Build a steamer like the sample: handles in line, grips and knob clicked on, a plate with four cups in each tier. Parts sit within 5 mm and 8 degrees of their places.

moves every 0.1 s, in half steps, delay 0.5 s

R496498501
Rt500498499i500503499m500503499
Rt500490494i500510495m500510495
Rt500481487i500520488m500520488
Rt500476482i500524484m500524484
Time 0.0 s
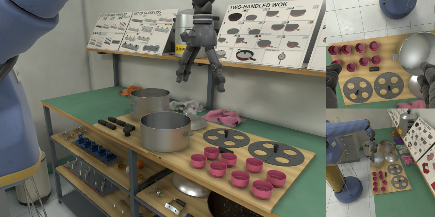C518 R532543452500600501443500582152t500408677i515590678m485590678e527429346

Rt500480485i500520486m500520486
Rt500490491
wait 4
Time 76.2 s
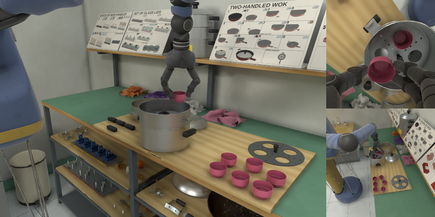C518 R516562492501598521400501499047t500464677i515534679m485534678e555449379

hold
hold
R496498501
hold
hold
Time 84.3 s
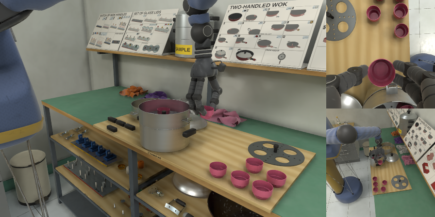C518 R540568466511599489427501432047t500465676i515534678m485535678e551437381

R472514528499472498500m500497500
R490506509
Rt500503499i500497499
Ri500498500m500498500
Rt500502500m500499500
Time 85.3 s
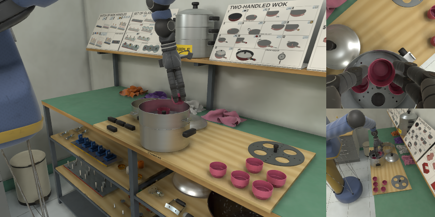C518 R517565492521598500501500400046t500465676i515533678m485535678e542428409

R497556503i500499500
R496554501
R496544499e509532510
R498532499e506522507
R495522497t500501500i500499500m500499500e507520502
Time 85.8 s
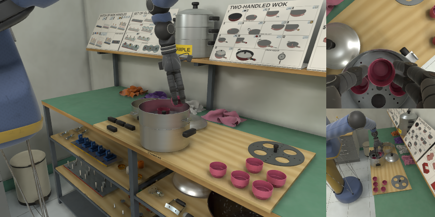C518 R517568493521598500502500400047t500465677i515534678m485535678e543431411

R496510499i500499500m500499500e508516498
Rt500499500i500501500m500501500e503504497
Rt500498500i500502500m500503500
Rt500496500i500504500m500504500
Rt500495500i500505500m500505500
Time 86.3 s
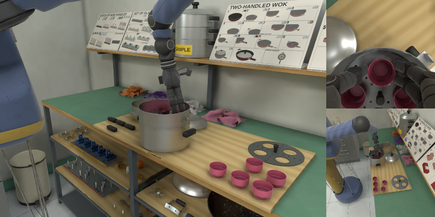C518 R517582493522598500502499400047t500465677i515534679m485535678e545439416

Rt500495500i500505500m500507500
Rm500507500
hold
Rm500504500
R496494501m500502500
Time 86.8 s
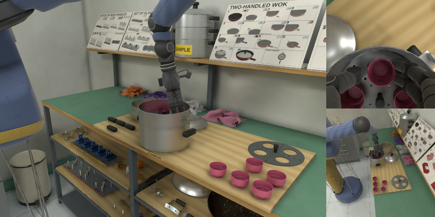C518 R517584493522598500502500400051t500462677i515536679m485537678e545440417

R496472501t500500499
R498444499t500498499i500503499
R502416485501502502500m500499500
R510406468502504506500t500498500e502446421
R527440439503506512500i500501500e513462391
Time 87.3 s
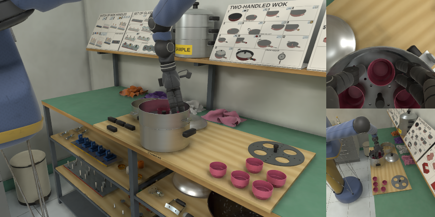C518 R517584493522598500502500400061t500458677i515540679m485544678e545440417

R541482411503510518500m500499500e529500364
R548508399503512520500e535532350
R549514396503512520500e530544345
R545524397501512520500e523554351
R544538400501512518500e517562361
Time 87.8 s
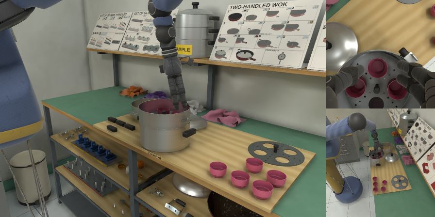C518 R518568490520598501501501400065t500456676i515543678m485544678e544430406

R543554402501512518500e511568375
R543564404501510518500e504570389
R542570406500510516500e499570395
R542572408500510516500e496570404
R535564421500510515500e494566421
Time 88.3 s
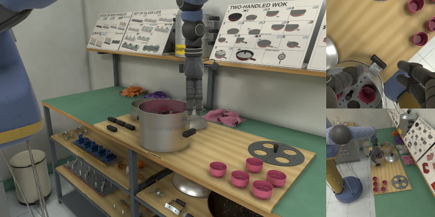C518 R531569463503600503491503401065t500456676i515543678m485544678e551436366

R526546442501508510500e494570437
R515528463500504506500e496562453
R504510484
hold
hold
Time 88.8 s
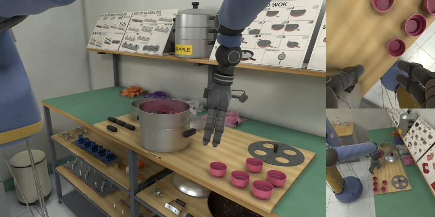C518 R543588437486599505480502402065t500456676i515543678m485544678e552455336

hold
hold
R499496498
hold
hold
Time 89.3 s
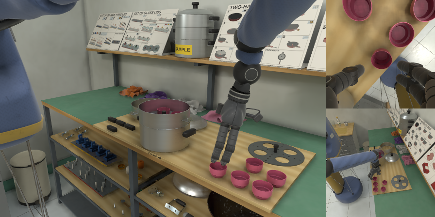C518 R547595428480598506477501403065t500456676i515543678m485544678e551465326

hold
R496520499e503522503
R498546499e506544500
R498556499e506558500
R498550501t500504500i500496500m500496500e505550503
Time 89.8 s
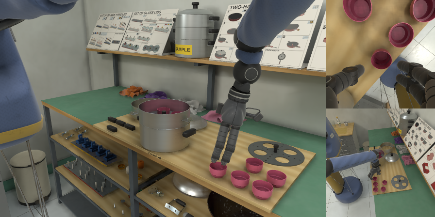C518 R547595428480598505477501403065t500456676i515543678m485544678e551465325

R498530499t500505500i500495500m500490500
R496506501t500505500i500495500m500495500
Rt500505500i500495500m500495500
Rt500505500i500495500m500496500
Rt500501500i500499500m500499500
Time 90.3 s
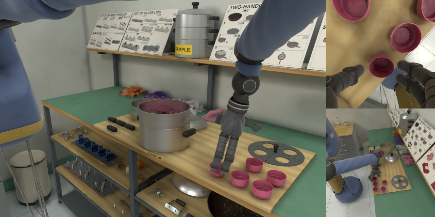C518 R547605428480598505477500403065t500456676i515543678m485544678e552473326

Rt500504499i500497499m500496499
Rt500507498i500495499m500494499
R498492499t500510498i500493499m500492499
R498470499m500493499
R495444503t500509498i500493499m500492498
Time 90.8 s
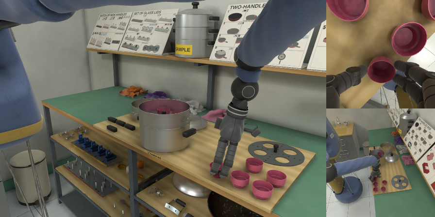C518 R547607428480598505477501403050t500463677i515536678m485535678e552476327

R478418520500498500500
R462404537498496501500t500508499m500492499e503464520
R445406558498494501500t500507499i500495499m500494499e510456545
R434416571498492501500t500506499e514458562
R429420576498490501500t500505499i500496499m500495499e515458573
R429424576498490501500t500504499i500497499m500496499e513456573
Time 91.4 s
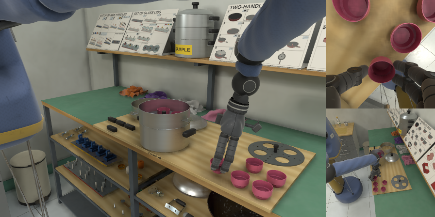C518 R547601428480598506477501403046t500465676i515534678m485534678e551474325

R427428577500490500500i500498500m500497500e509458580
R424434580501490502500t500503500e506458587
R419448585501490502500e505462598
R414464591501490502500t500503499
R413480593501490502500m500497499
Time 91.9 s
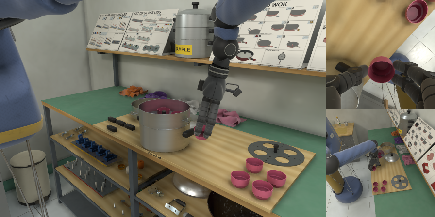C518 R533578444481598504483500402046t500465676i515534678m485533678e554463337

R415490593501490502500t500503499i500499499e496488619
R413496593501490502500e490486620
R416498588501490502500t500504499i500497499m500496499
R435508567502492499500t500506499i500496500m500495499
R458516544502494499500t500508499i500494500m500494499
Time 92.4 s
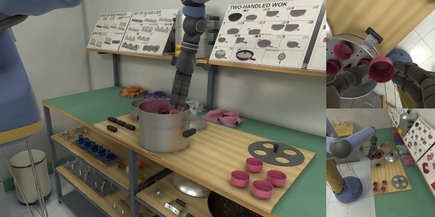C518 R512563466481598502492500400047t500464677i515534678m485534678e556451364

R478510520
R491502504i500495499
Rt500505499i500496499m500495499
Rt500503499i500497499m500496499
R498500501t500502499i500498499m500497499
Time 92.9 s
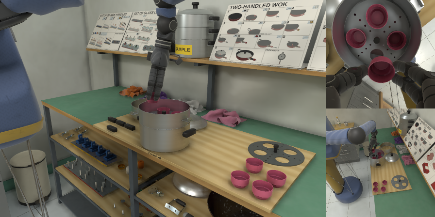C518 R491563490480598499501499400047t500464676i515534678m485534678e553448397

R498514499502500499500t500502500i500499500m500498500
R497532497
R498548499t500505499i500498500m500497500
R498558501i500497499m500496499e505534511
R498554501t500504499
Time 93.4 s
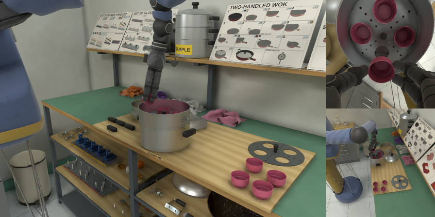C518 R488565493480598500502500400046t500465677i515534678m485534678e552449401

R498546499t500502499i500498499m500497499
R496532499
R496524499t500502500i500499500m500498500
Rt500501500m500499500
R498502499t500499500i500501500m500501500
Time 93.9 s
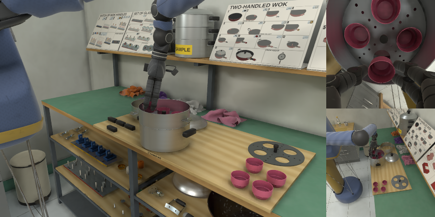C518 R489575492480598500503501400047t500465677i515534678m485534678e553456402

Rt500498500i500502500m500502500
Rt500497500i500504500m500504500
Rt500496500i500506500m500505500
Rt500496500i500507501m500505500
Ri500507501
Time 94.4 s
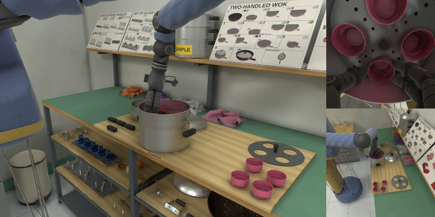C518 R489584492480598500502501400048t500463677i515534678m485534678e554461404

Rt500499500i500507501
hold
R498496501i500506501
R498476501
R496452501i500502501
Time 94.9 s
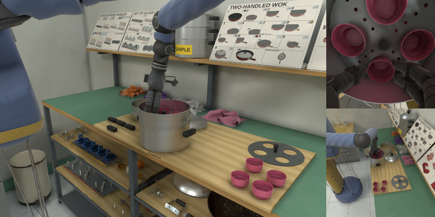C518 R489584492480598500502501400056t500459677i515537677m485539678e554461404

R492420502i500497500e493454487
R482404509501494498500t500495500i500501500m500505500e487438497
R450430530504478493500i500501499e476448543
R416472551506464490500e465468594
R403504563503458489500e454482624
R403520565505456488500e449492627
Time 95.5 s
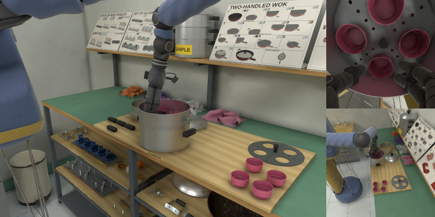C518 R489579492480598500502501400062t500458677i515545679m485540678e554458402

R406538558506458490500e447508621
R414554549506462490500
R422572543504466491500
R430582541502470491500
R436588540502472493500
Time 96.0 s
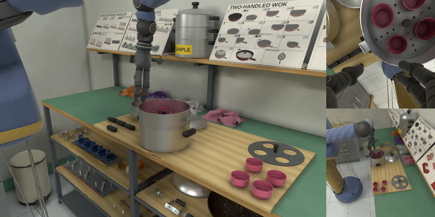C518 R474566502487599500525503403069t500453677i515545678m485545678e545446420

R441584536504474493500e447552582
R451566527503480495500e455542564
R465546517501486498500e469530541
R484522508e486518518
R494504502502498499500
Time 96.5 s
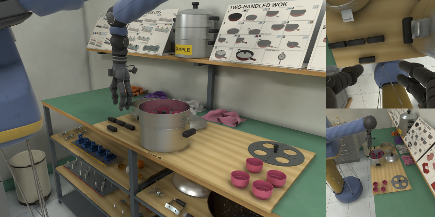C518 R452583516496600499557502418069t500453677i515545678m485545678e529453453

R498500499502500499500
hold
R498502501
R498522501
R496544501
